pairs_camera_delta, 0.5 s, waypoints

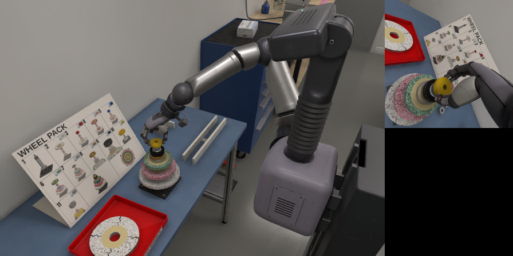R -124 46 953, 0 81 59, -100 3 -4, 37, tips 13 15 104, 20 64 105, 5 65 105, -9 36 47. Base. Camera 806, 0 -81 -59

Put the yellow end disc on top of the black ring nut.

position x=+1 y=+16 z=+11 rotation rx=-0.1 ry=+6.2 rz=+4.5 grip=-15 thumb thumb_x=+1 thumb_y=+12 thumb_z=-2 index index_x=-1 index_y=-6 index_z=-1 middle middle_x=+0 middle_y=-6 middle_z=-1 ring ring_x=+0 ring_y=+0 ring_z=+0 | base forward=+0 left=+0 turn_left=+0.0
